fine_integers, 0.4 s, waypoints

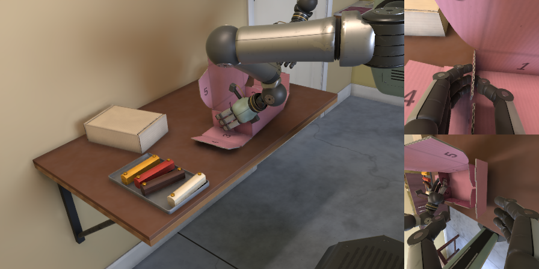R 549 -227 168, 8 65 -75, 7 -76 -65, 87, tips 0 -53 145, 23 51 147, 0 51 147, -23 51 147. L 601 101 39, 82 5 -58, 6 -100 0, 0, tips 0 9 144, 23 -6 147, 0 -6 146, -23 -6 146. Base. Camera -146 1100 695, 57 -66 -49, -79 -61 -8
54885,-22691,16801,-24294,-517,-1284,8661,0,-5314,14483,2303,5108,14677,0,5117,14665,-2303,5106,14686,60142,10053,3867,-27660,-864,-14335,0,0,888,14367,2303,-571,14653,0,-591,14586,-2303,-593,14627,0,0,0

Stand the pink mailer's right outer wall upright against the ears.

55570,-24530,14415,-21799,-458,-370,10048,0,-5906,14468,2303,5759,14671,0,5761,14658,-2303,5851,14680,60053,10182,2825,-27119,-935,-15062,0,0,-1504,12881,2303,778,14027,0,727,13966,-2303,817,13947,19,29,-1
